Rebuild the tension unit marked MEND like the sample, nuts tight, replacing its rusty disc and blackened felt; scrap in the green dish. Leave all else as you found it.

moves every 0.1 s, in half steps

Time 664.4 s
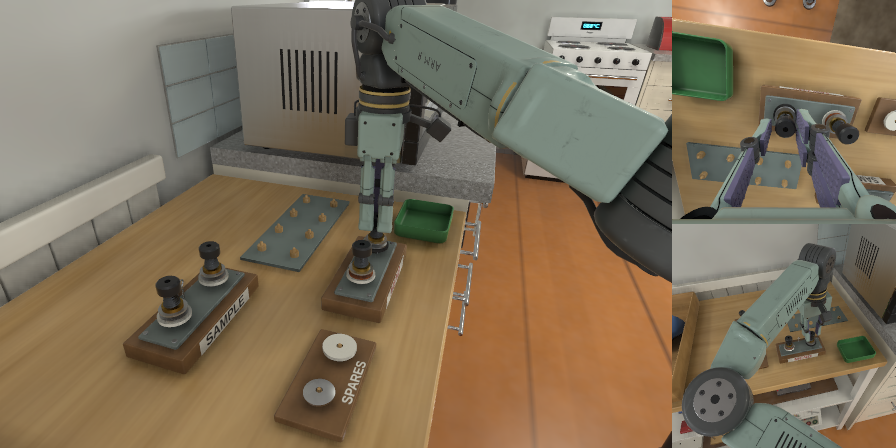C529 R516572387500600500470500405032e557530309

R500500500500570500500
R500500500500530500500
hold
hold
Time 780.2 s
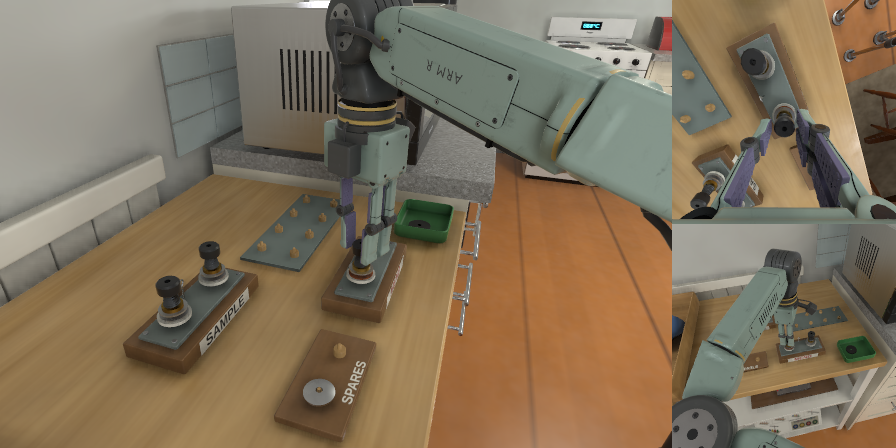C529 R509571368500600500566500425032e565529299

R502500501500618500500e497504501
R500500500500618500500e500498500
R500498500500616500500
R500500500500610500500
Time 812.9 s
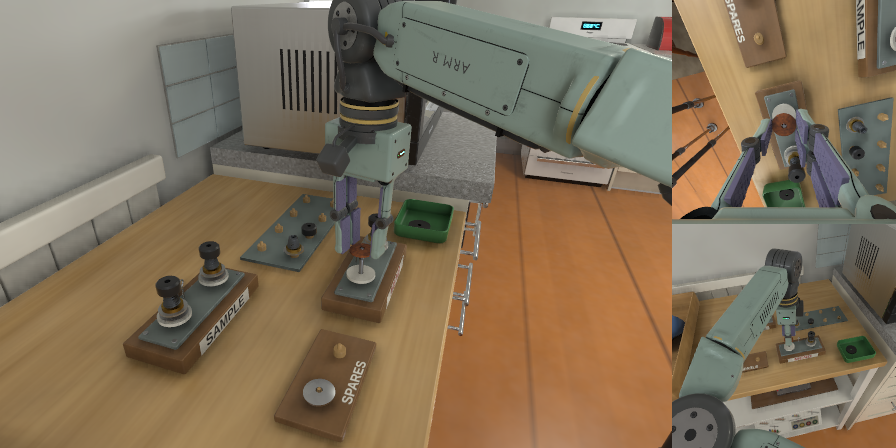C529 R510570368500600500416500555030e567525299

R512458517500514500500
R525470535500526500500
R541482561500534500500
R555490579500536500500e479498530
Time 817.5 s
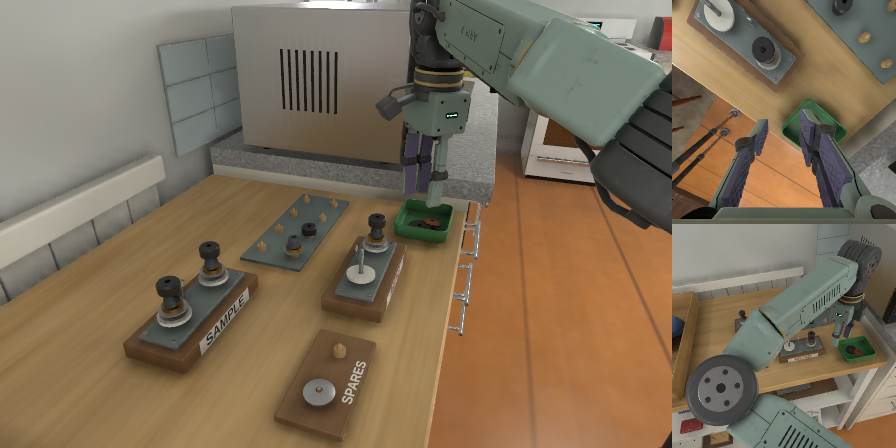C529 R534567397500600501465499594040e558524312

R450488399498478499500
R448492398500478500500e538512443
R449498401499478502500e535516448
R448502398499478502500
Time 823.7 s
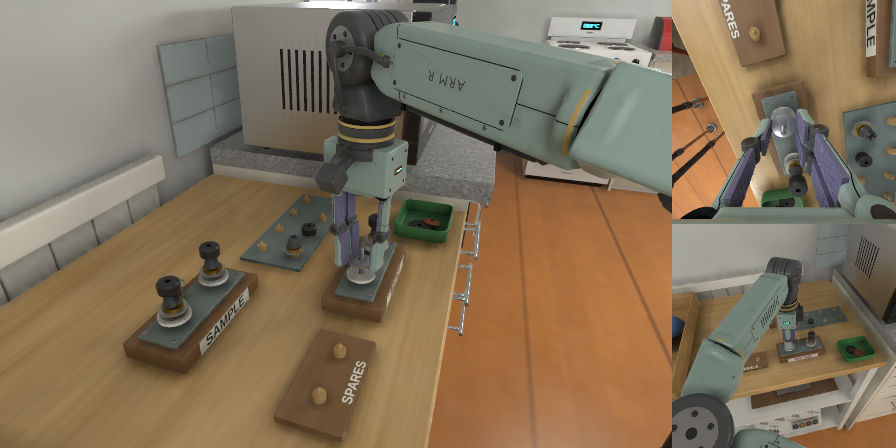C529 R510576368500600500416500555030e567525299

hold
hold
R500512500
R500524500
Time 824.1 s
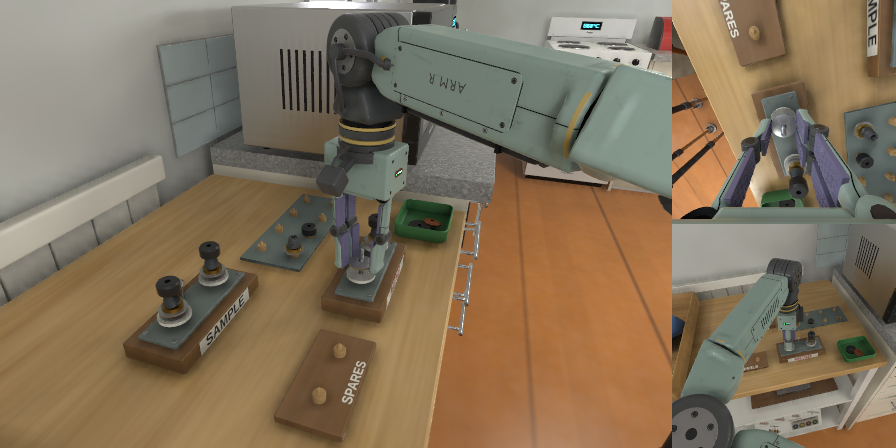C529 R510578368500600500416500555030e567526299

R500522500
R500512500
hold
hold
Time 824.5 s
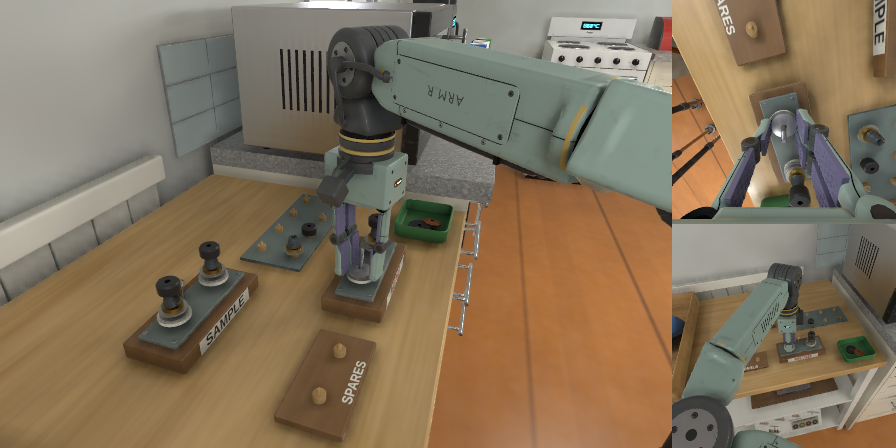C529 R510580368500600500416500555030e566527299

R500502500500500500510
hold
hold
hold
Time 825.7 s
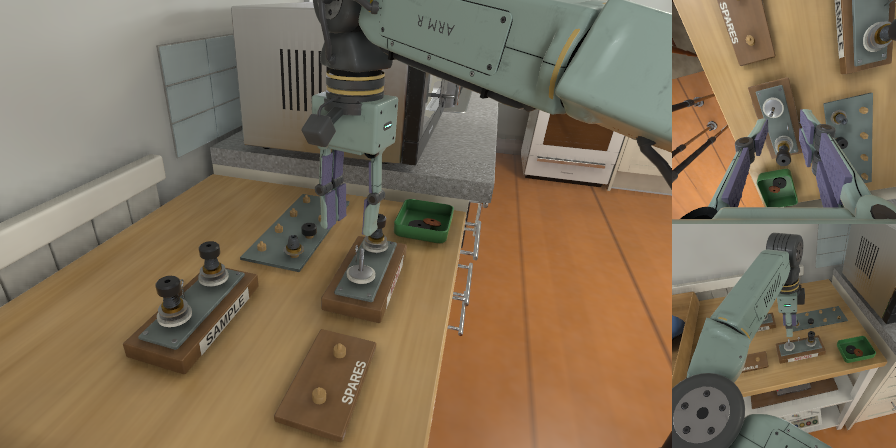C529 R505565373500600500416500555040e565520305

R435510563
R433520567
R435532563
R439544559
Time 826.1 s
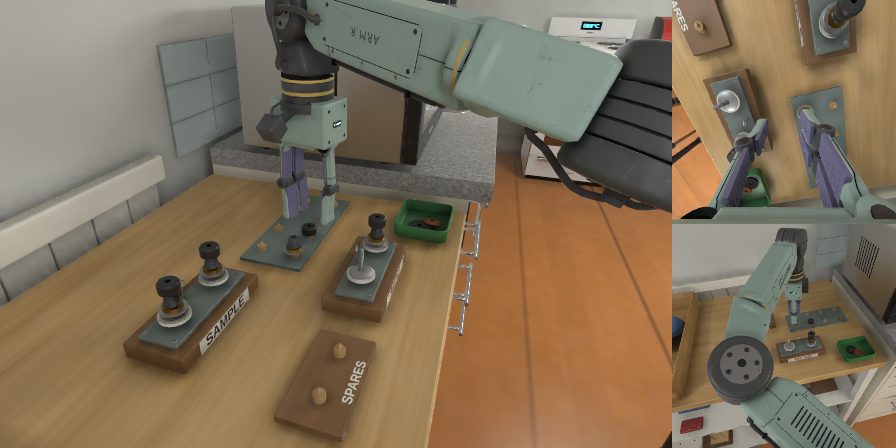C529 R491569386501600500416501555040e554522321

R452548547
R470546530
R487532513
R496516504
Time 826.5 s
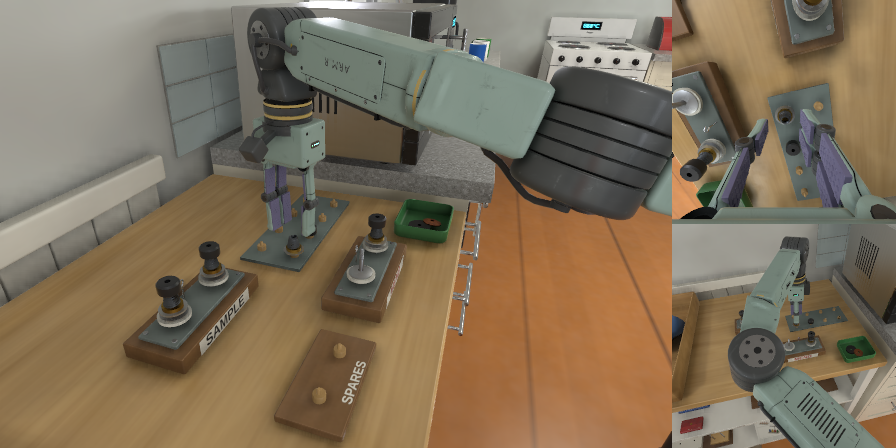C529 R486577392501600500416501555040e549527329

hold
hold
hold
R498520499
R498538499
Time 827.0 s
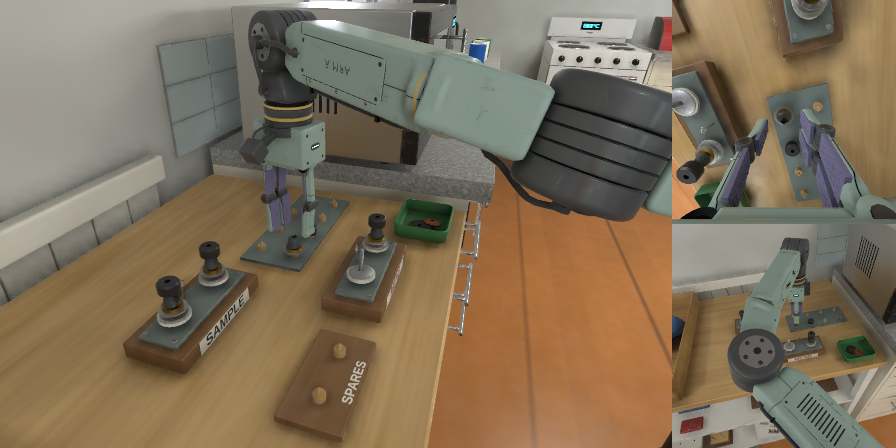C529 R486578392500600500416500555040e549528328

R501548498
R500542500
R500530500
R500516500
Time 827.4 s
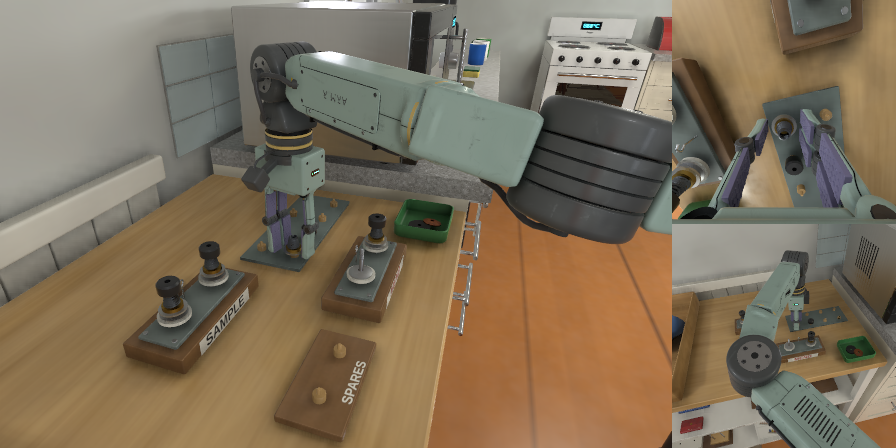C529 R486587392500600500416500555040e548532327

hold
hold
R500500500500500500484
hold
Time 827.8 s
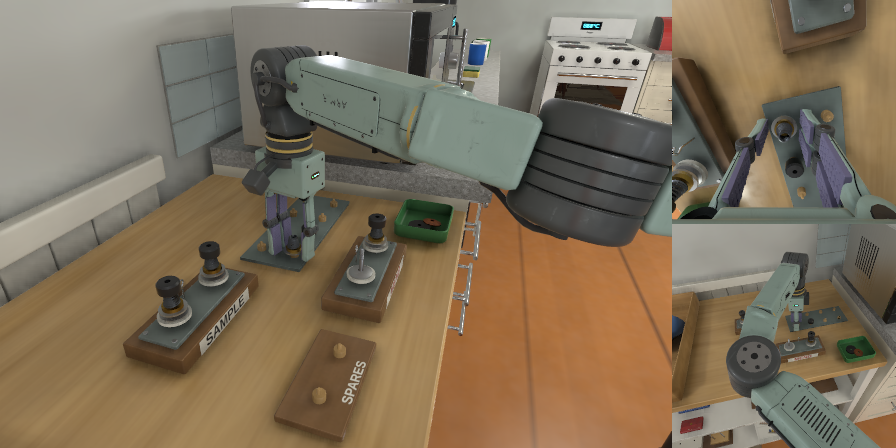C529 R486587392500600500416500555038e548532327

hold
hold
hold
hold
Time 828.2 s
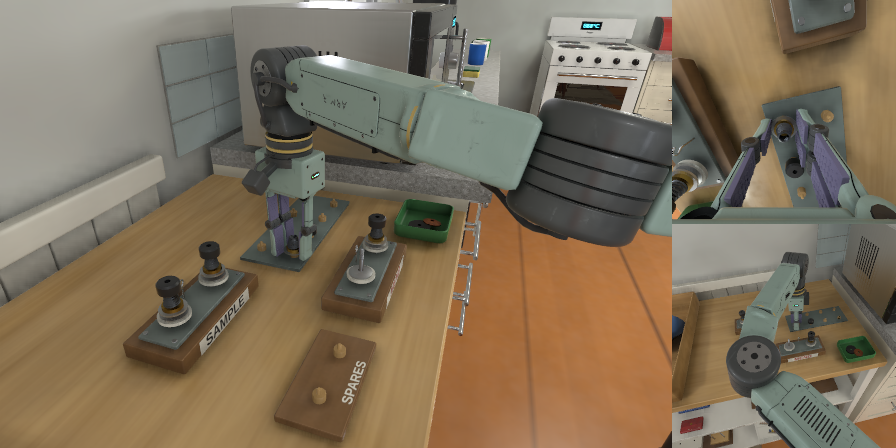C529 R486587392500600500416500555030e548532327

hold
hold
R500478500
R501456498
R511440492e509478496
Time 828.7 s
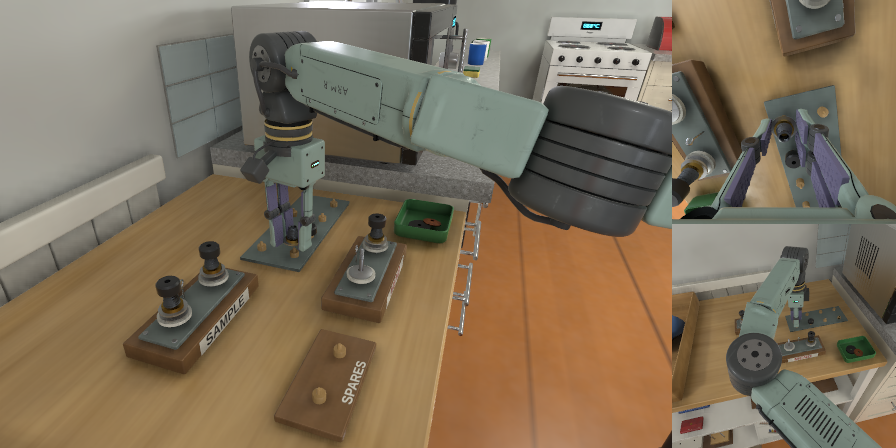C529 R486582391500600500416500555030e548530327

R521440479
R538442461
R554446446
R566454435
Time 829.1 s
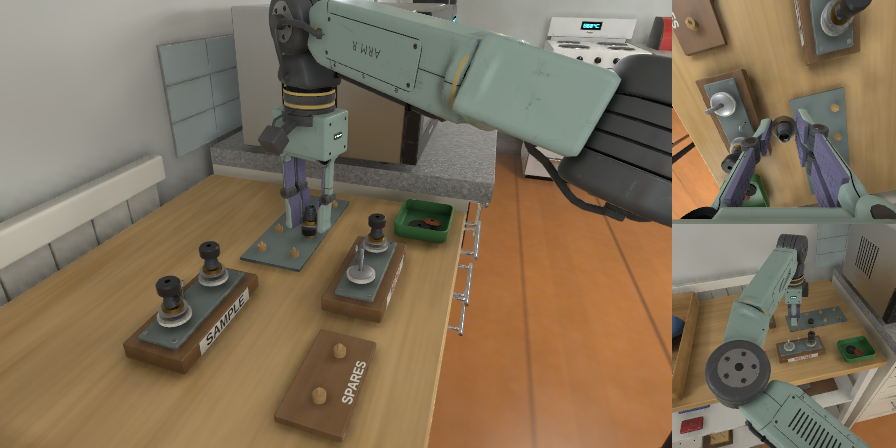C529 R494570383499600500416499555030e554524319

R570464432
R567478433
R558492442
R542506456
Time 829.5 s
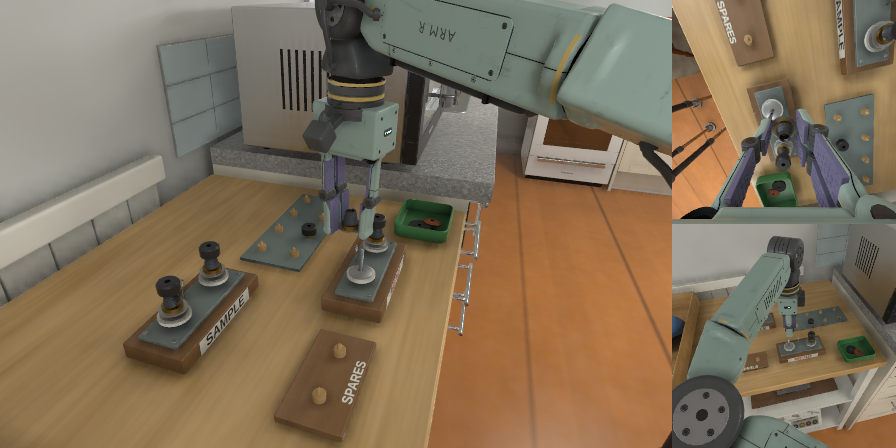C529 R507566370499600500416499555030e565520304

R527516473
R513514488
hold
hold
hold
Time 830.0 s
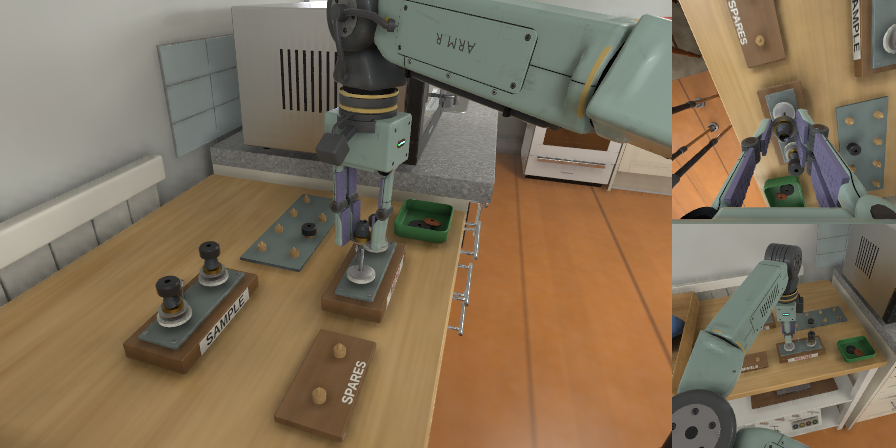C529 R510568368500600500416500555030e568521300

R500508500
R500516500
R500520500
R500520500
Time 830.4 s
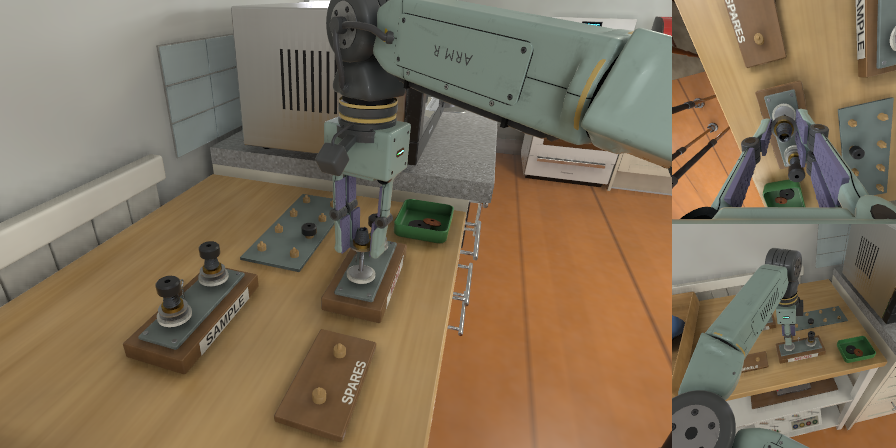C529 R510572368500600500416500555030e567522300

R500526500
R500532500
R500524500
hold
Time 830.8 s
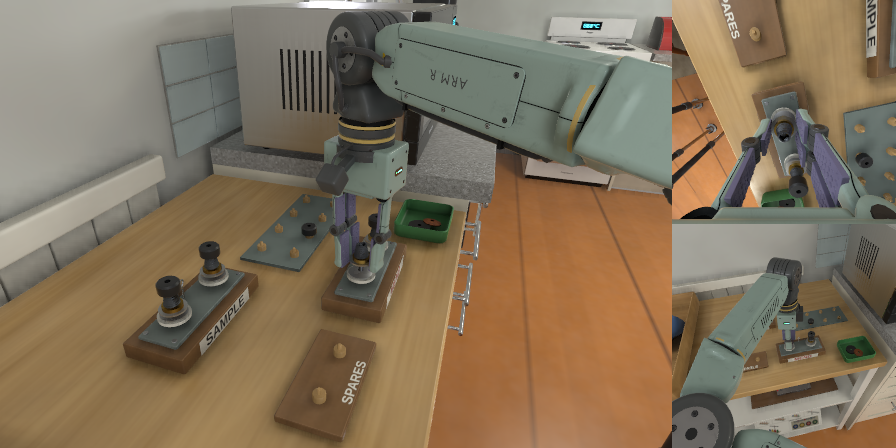C529 R510577368500600500416500555030e567524299

hold
hold
R500508500
R500516500
R500516500e496516496
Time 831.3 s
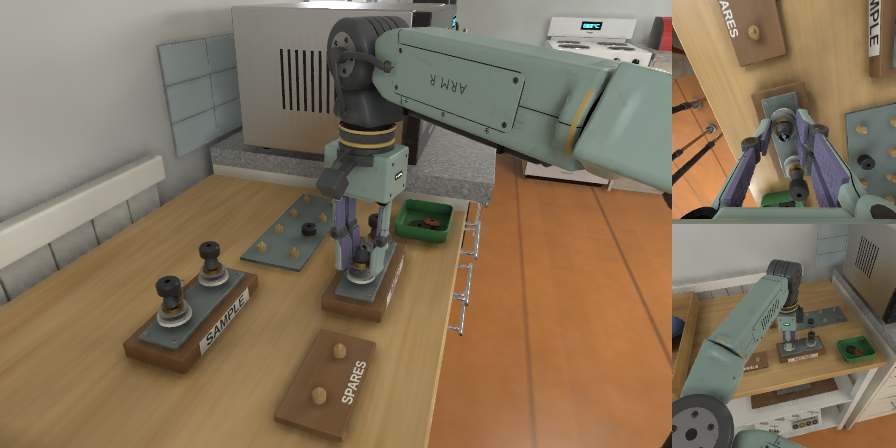C529 R510578368500600500416500555030e567525299

R498508499e497512496
hold
hold
hold
R500500500500500500510
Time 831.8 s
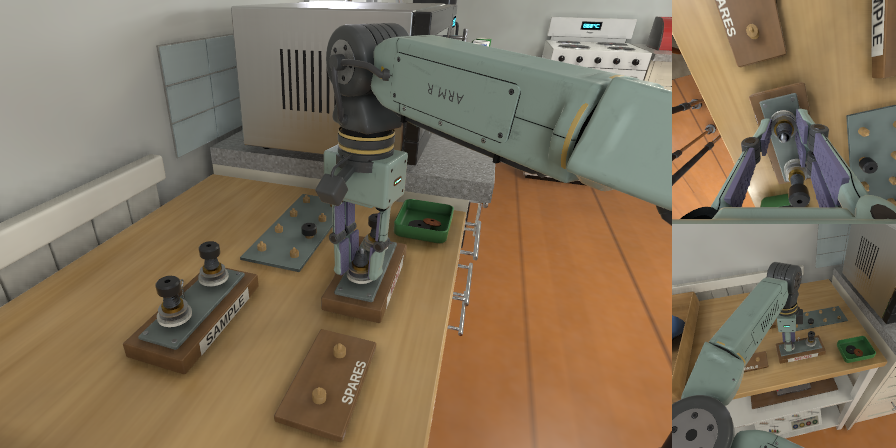C529 R509579368500600500416500555030e566527299

R500500500500500500509
hold
hold
R500496500
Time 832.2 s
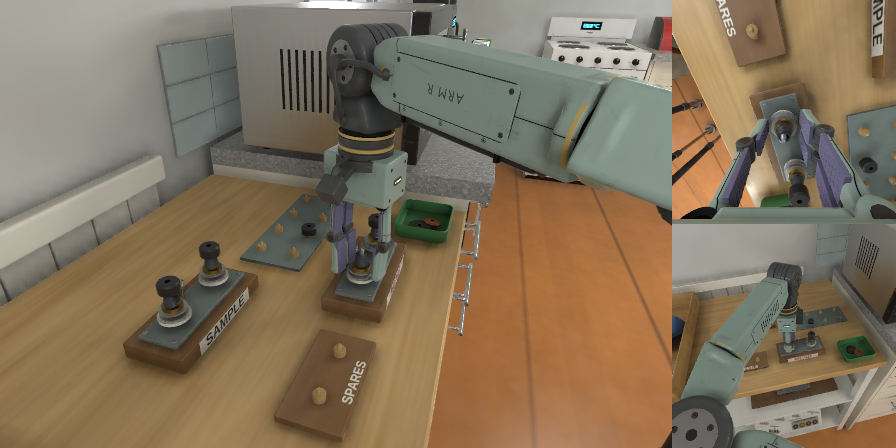C529 R509579368500600500416500555039e566527299

R500480500
R500458500
R502440501
R501434503500500500494
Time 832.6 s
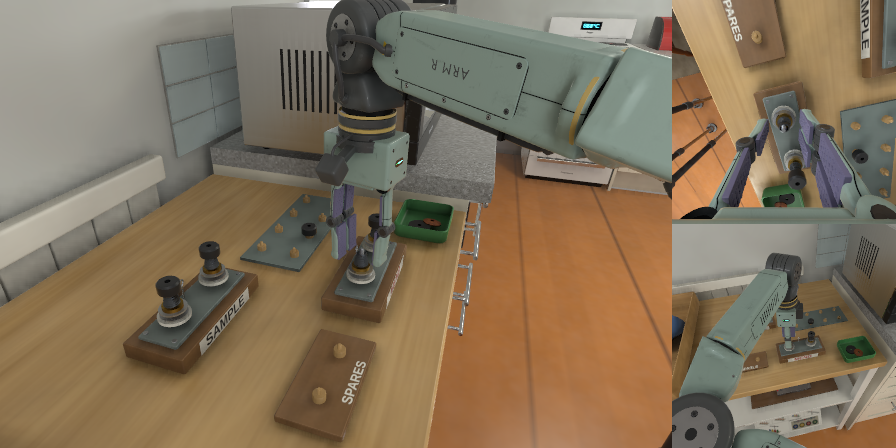C529 R509574368500600500416500555039e567523300

R490448520
R479466543
R465490574
R454506596
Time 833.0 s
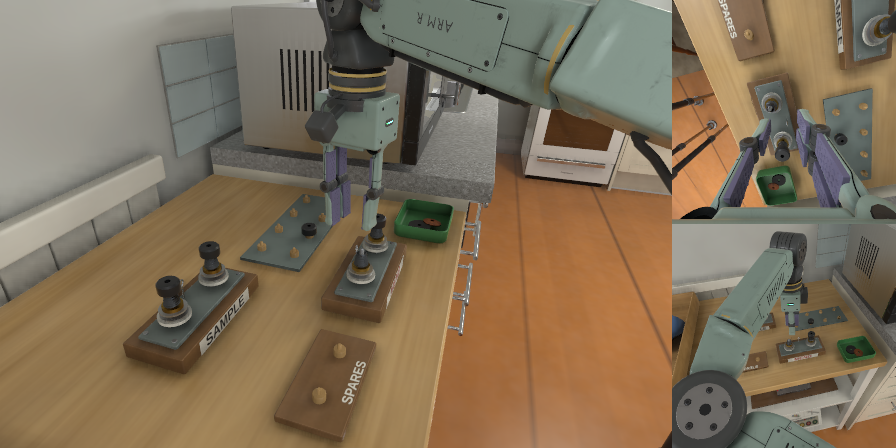C529 R506564376500600500416500555033e563519308

R450520605
R448532604
R451544598
R456552592
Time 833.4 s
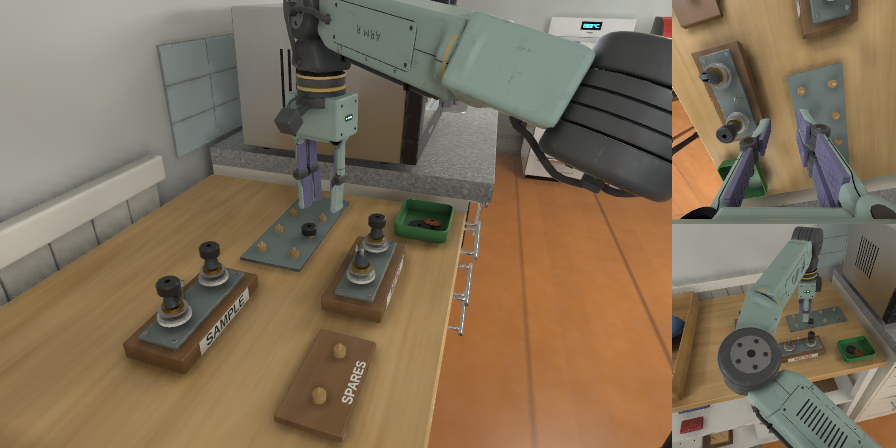C529 R497569394501600500416501555033e551522327

R469556567
R482548536
R491532513
R497512505
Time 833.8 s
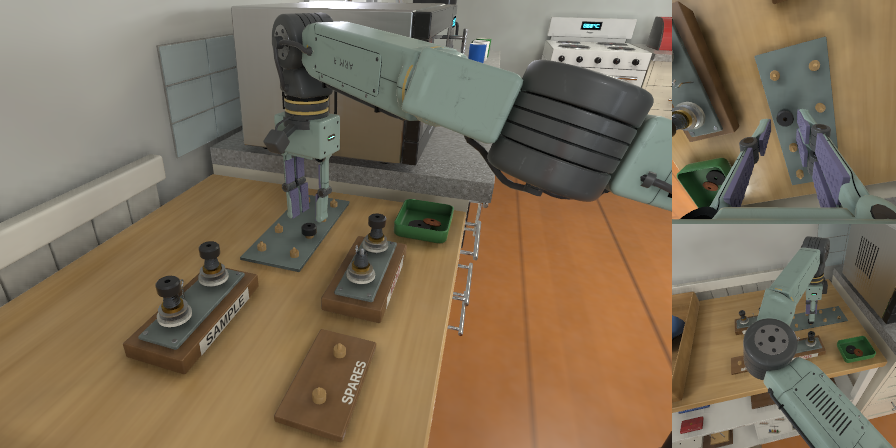C529 R491579406501600500416501555033e547527336

hold
hold
R499514497
R499526497
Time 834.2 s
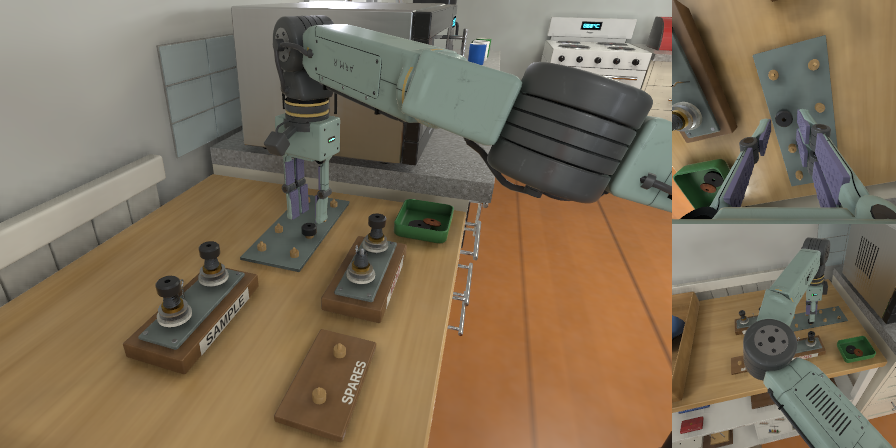C529 R491580406500600500416500555033e547528336

R501534498
R502530501
R500520500
R500510500
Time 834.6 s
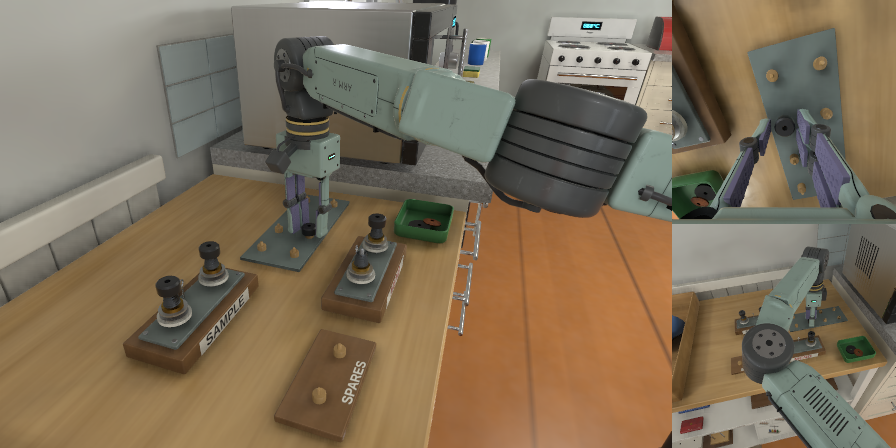C529 R491586406500600500416500555033e546530335

R500504500
hold
hold
R500500500500500500485
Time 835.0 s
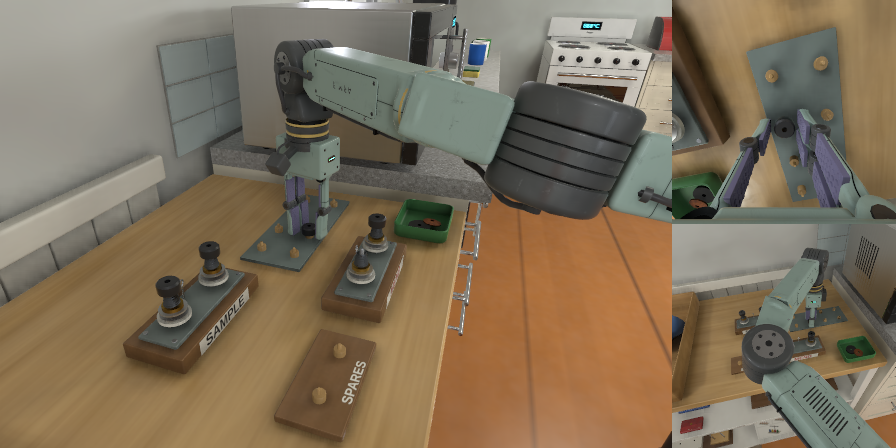C529 R491587406500600500416500555033e546531335

hold
hold
hold
hold
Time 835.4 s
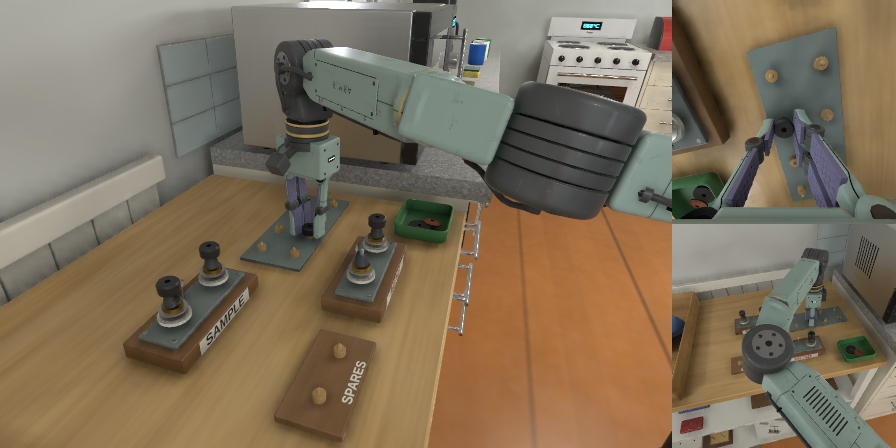C529 R491587406500600500416500555024e546531335

hold
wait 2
R500472500
R501444498500496500500
R509430482500478500500
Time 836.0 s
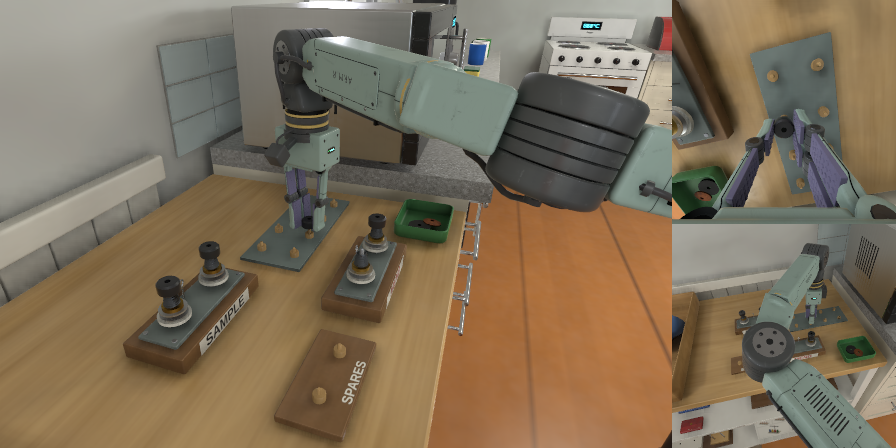C529 R491581406500600500416500554024e547528335

R520434461500460500500
R530444435500450500500e530466439
R539450417500448500500
R546462404501446498500
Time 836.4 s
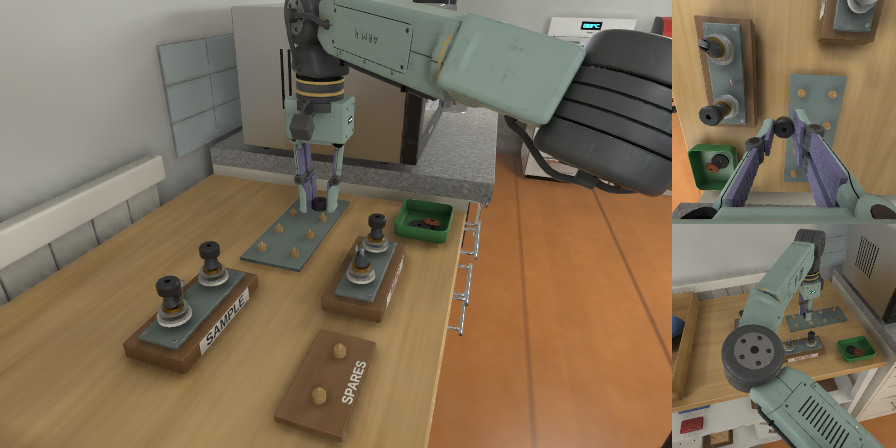C529 R497569394499600500403499524024e553520324

R547474403499448497500
R548484403499448497500
R547494407499446497500e552506419
R536506424501446498500e540518433
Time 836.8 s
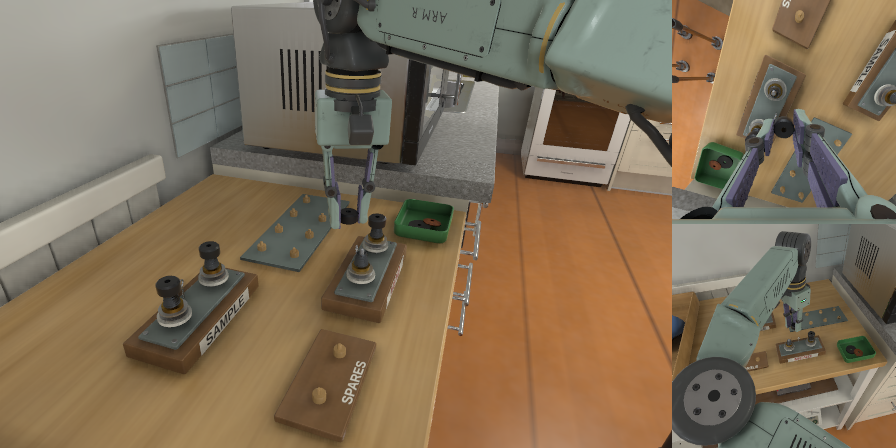C529 R505565377499600500400499492023e565516307

R522518451501452498500e528512458
R512516477499468497500
hold
hold
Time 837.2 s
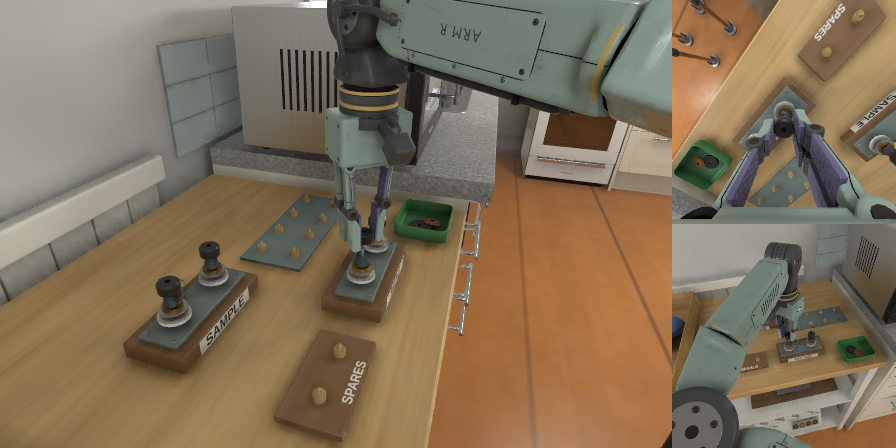C529 R510568368500600500407500464023e569518301

hold
R500510500
R500518500
R498518499
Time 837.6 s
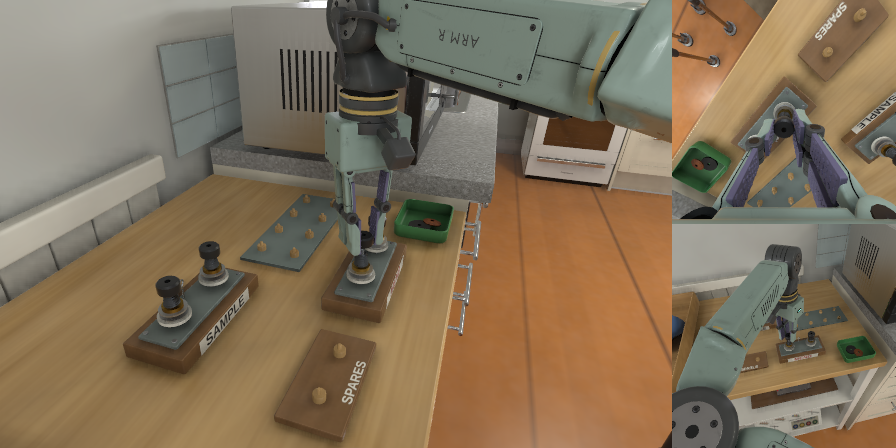C529 R510569368500600500407500464023e569518301

R498512499
R500508500
R502506501
R500504500
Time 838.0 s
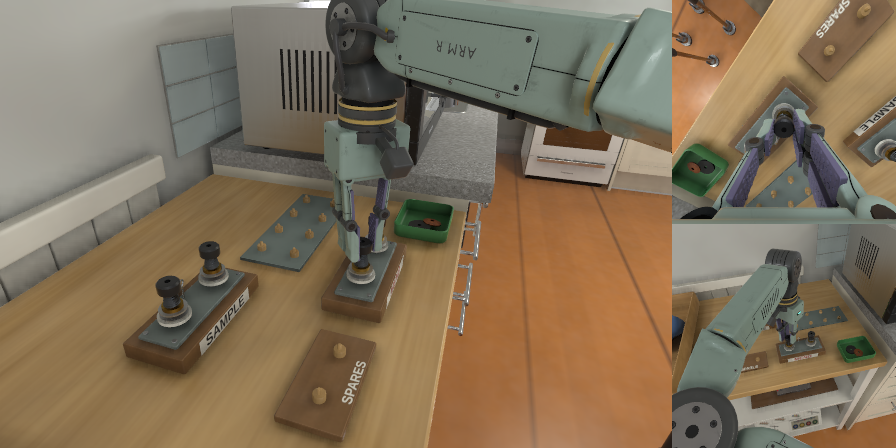C529 R510571368500600500407500464024e569519301

hold
hold
R501502498500546500500
R501502498500592500500
R501502498500614500500
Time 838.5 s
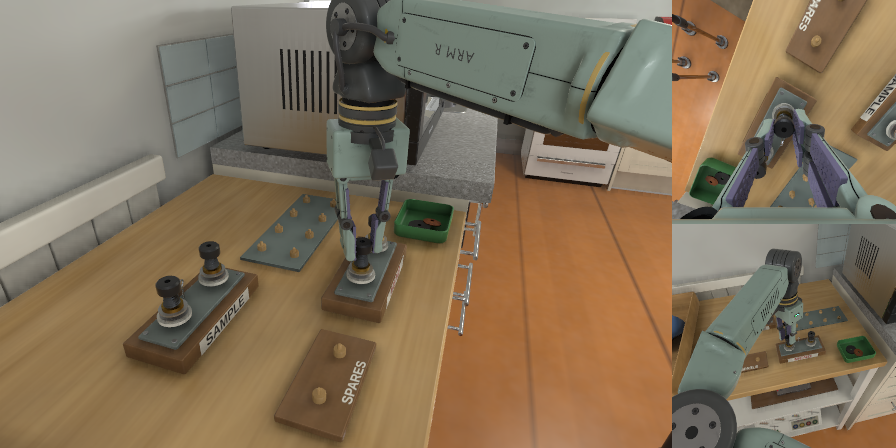C529 R510571368500600500400500494023e568522300

R501502498500616500500
R501502498500620500500e485542495
R501502498500618500500
R499502497500618500500e493524496
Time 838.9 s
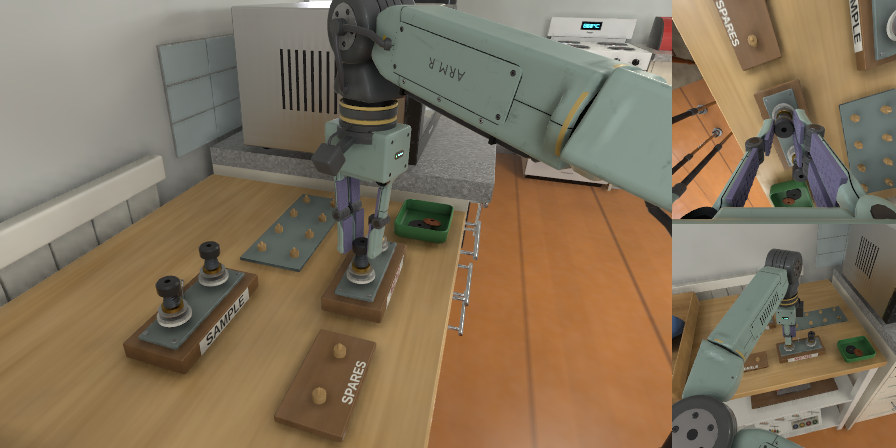C529 R510571368500600500427500569024e565529299

R499502497500618500500e501502498
R499502497500616500500
R499502497500616500500e499508497
R498502499500620500500e500500500
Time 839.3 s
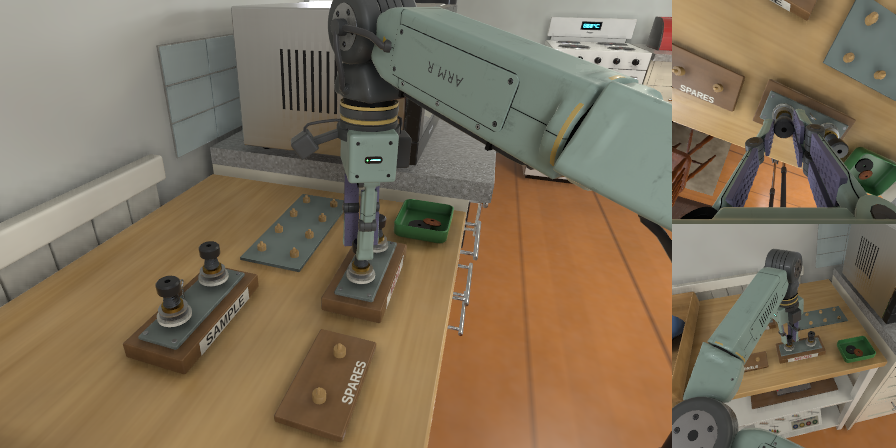C529 R510571368500600500491500600023e565530299

R498502499500618500500
R498502499500618500500e502494501
R498502499500618500500e503494499
R498502499500618500500
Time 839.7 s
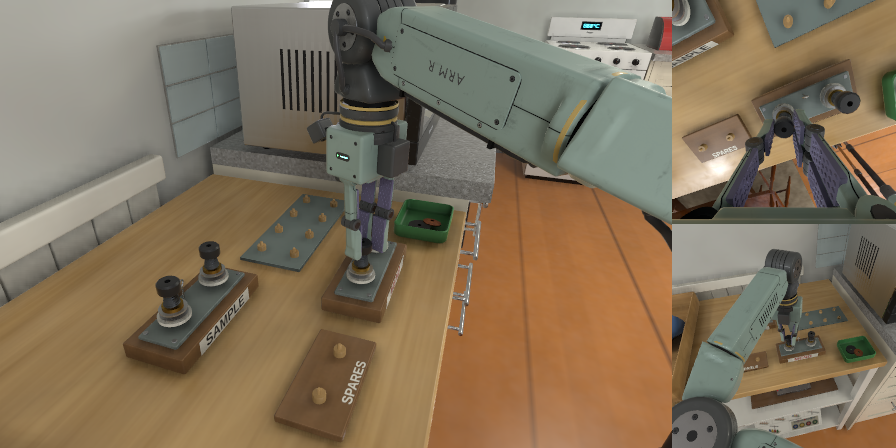C529 R510572368500600500567500574023e565529299

R497502501500620500500e497504501
R497504501500616500500e502494501
R497504501500616500500
R499504502500618500500e502496501
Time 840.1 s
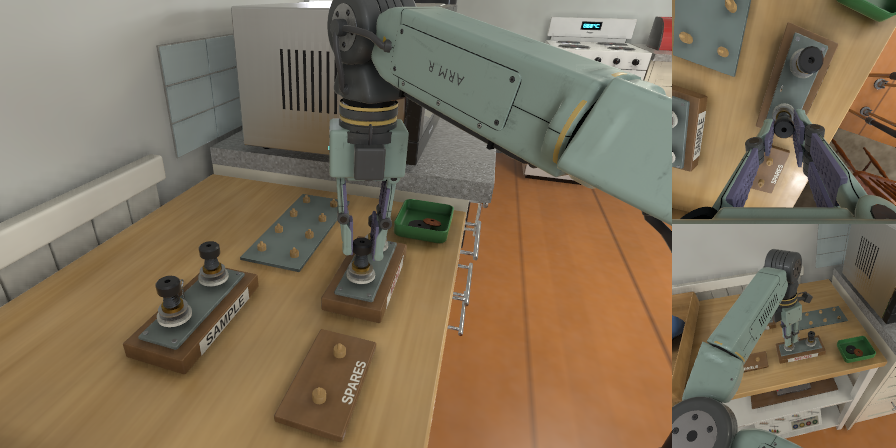C529 R510572368500600500600500490023e565530299

R499504502500618500500
R499504502500618500500e495510502
R499504502500616500500e500498500
R499504502500618500500e502492501
